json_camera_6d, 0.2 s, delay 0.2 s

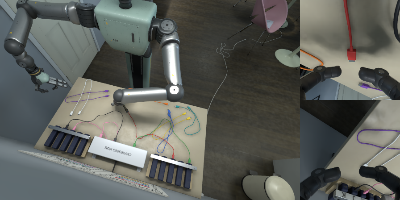R -673 -63 933, 6 65 76, 90 -36 23, 26, tips 0 -23 129, 23 101 130, 0 21 130, -23 103 129. L -224 9 1032, -21 6 98, -87 45 -22, 24, tips 0 22 129, 23 -102 129, 0 -20 130, -23 -102 129. Base. Camera 966, 5 -46 -89
{"right": {"position": [-0.673, -0.063, 0.933], "rotation": [-0.426, -0.671, 0.608, 0.903, -0.360, 0.235], "gripper": 0.026, "thumb": [0.000, -0.023, 0.129], "index": [0.023, 0.101, 0.130], "middle": [0.000, 0.021, 0.130], "ring": [-0.023, 0.103, 0.129]}, "left": {"position": [-0.224, 0.009, 1.032], "rotation": [0.455, 0.890, 0.039, -0.865, 0.452, -0.216], "gripper": 0.024, "thumb": [0.000, 0.022, 0.129], "index": [0.023, -0.102, 0.129], "middle": [0.000, -0.020, 0.130], "ring": [-0.023, -0.102, 0.129]}, "base": [0.000, 0.000, 0.000]}

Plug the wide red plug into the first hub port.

{"right": {"position": [-0.672, -0.063, 0.933], "rotation": [-0.425, -0.671, 0.608, 0.903, -0.360, 0.235], "gripper": 0.025, "thumb": [0.000, -0.023, 0.129], "index": [0.023, 0.103, 0.130], "middle": [0.000, 0.021, 0.131], "ring": [-0.023, 0.103, 0.129]}, "left": {"position": [-0.223, 0.011, 1.035], "rotation": [0.455, 0.890, 0.039, -0.865, 0.452, -0.216], "gripper": 0.024, "thumb": [0.000, 0.022, 0.129], "index": [0.023, -0.102, 0.129], "middle": [0.000, -0.020, 0.130], "ring": [-0.023, -0.102, 0.129]}, "base": [0.000, 0.000, 0.000]}
